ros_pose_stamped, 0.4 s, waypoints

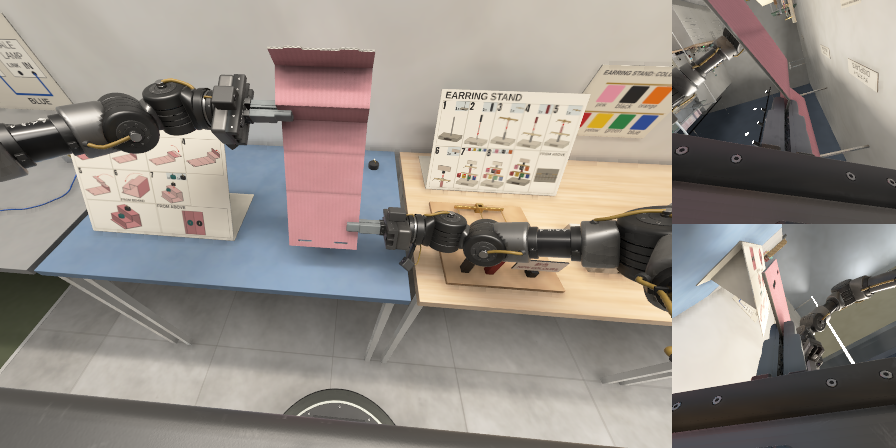R 495 -2 963, 0 100 1, -92 0 40, 2. L 564 129 1184, 0 -100 0, 86 0 51, 2. Base. Camera 127 6 1400, 64 5 -76, 8 -100 0
right_pose: {position: {x: 0.4950, y: -0.0017, z: 0.9629}, orientation: {x: -0.387, y: 0.589, z: 0.592, w: 0.390}}
right_gripper: {position: 0.0023}
left_pose: {position: {x: 0.5637, y: 0.1285, z: 1.1839}, orientation: {x: 0.614, y: 0.350, z: -0.351, w: 0.614}}
left_gripper: {position: 0.0023}
base: {forward: 0.0000, left: 0.0000, turn_left: 0.000}

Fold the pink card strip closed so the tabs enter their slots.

right_pose: {position: {x: 0.5091, y: -0.0009, z: 0.9802}, orientation: {x: -0.343, y: 0.617, z: 0.618, w: 0.346}}
right_gripper: {position: 0.0000}
left_pose: {position: {x: 0.5630, y: 0.1286, z: 1.1838}, orientation: {x: 0.682, y: 0.182, z: -0.183, w: 0.684}}
left_gripper: {position: 0.0000}
